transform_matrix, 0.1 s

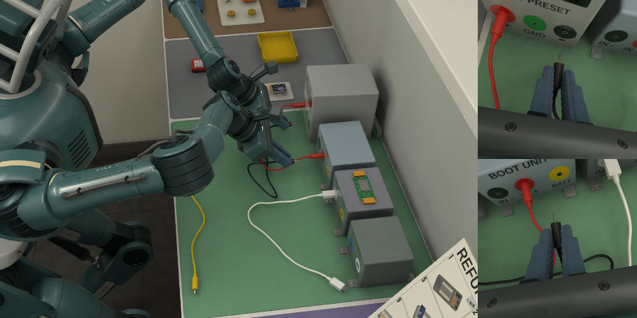R 561 -18 875, 67 -4 -74, -6 -100 0, 10. L 582 125 856, 68 -2 -74, -1 -100 1, 11. Base. Camera 350 -970 1849, 8 70 -71, 99 -12 -1
right matrix: 0.743 -0.057 0.667 0.561 -0.045 -0.998 -0.036 -0.018 0.668 -0.004 -0.744 0.875; gripper: 0.010
left matrix: 0.737 -0.012 0.675 0.582 -0.001 -1.000 -0.016 0.125 0.675 0.011 -0.737 0.856; gripper: 0.011
base: 0.000 0.000 0.000

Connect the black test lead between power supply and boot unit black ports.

right matrix: 0.741 -0.054 0.669 0.575 -0.042 -0.999 -0.034 -0.007 0.670 -0.003 -0.742 0.874; gripper: 0.000
left matrix: 0.735 -0.048 0.676 0.588 -0.028 -0.999 -0.040 0.126 0.677 0.011 -0.736 0.854; gripper: 0.000
